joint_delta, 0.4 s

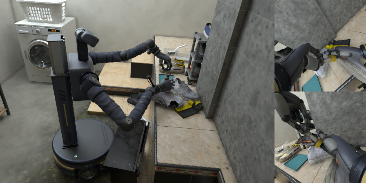R joints 49 51 -50 110 15 -28 105, 644 -132 811, 49 77 -40, 84 -31 44, 0, tips 66 96 79, 22 69 99, 5 65 99, -12 60 93, -30 54 80. L joints 89 0 -52 70 53 -80 23, 635 -108 910, 16 -12 -98, -79 57 -20, 2, tips 14 -37 123, 22 -47 122, 6 -62 126, -10 -43 56, -22 -42 51. Torso joints 398. Base. Camera -10 -1355 1564, 28 80 -53, 95 -29 6

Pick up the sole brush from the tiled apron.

R497498502501494498500500t498500501i500502501m500490485r500489483l500498498 L501500500500500499499498t501466482i500500500m498531479r500500500l501500500 B500500500
